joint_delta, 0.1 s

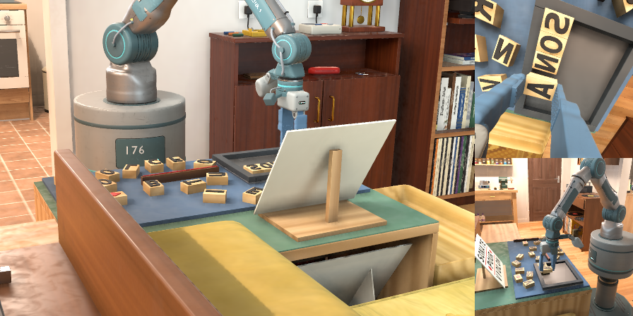R joints -33 40 98 0 42 -64, 513 311 75, 0 0 -100, -99 -13 0, 49. Torso joints 65. Base. Camera 2029 -358 515, -91 32 -28, 33 94 2

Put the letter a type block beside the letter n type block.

R502500501500498499492 B500500500
